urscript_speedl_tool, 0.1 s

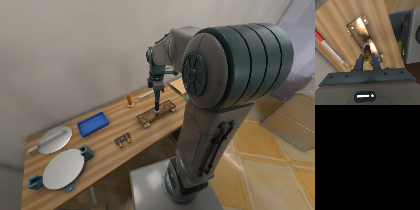R -2 428 453, 0 100 -1, 20 -1 -98, 23. Camera 580, 0 74 67, 100 0 0

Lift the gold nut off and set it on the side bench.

speedl(in_tool([-0.011, 0.000, -0.071, 0.00, 0.00, 0.00]), a=5)
rq_move(255)
